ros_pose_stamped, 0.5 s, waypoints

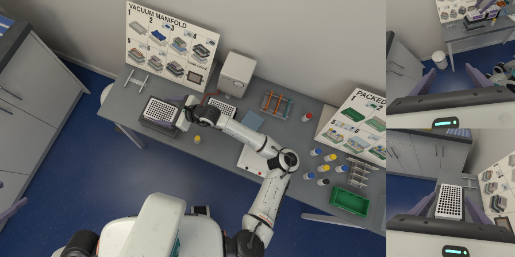R 543 30 158, 31 70 -65, 91 -41 0, 95. L 220 531 244, 62 -36 -70, -50 -86 0, 95. Base. Camera 187 -85 1136, 27 -1 -96, -2 -100 0
right_pose: {position: {x: 0.5432, y: 0.0297, z: 0.1585}, orientation: {x: -0.762, y: -0.492, z: -0.353, w: 0.228}}
right_gripper: {position: 0.0950}
left_pose: {position: {x: 0.2197, y: 0.5312, z: 0.2441}, orientation: {x: 0.890, y: -0.239, z: 0.374, w: 0.102}}
left_gripper: {position: 0.0952}
base: {forward: 0.0000, left: 0.0000, turn_left: 0.000}

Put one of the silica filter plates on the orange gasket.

right_pose: {position: {x: 0.5167, y: -0.0307, z: 0.2296}, orientation: {x: -0.760, y: -0.495, z: -0.353, w: 0.229}}
left_pose: {position: {x: 0.2196, y: 0.5310, z: 0.2441}, orientation: {x: 0.890, y: -0.239, z: 0.374, w: 0.102}}
base: {forward: 0.0001, left: 0.0000, turn_left: 0.000}
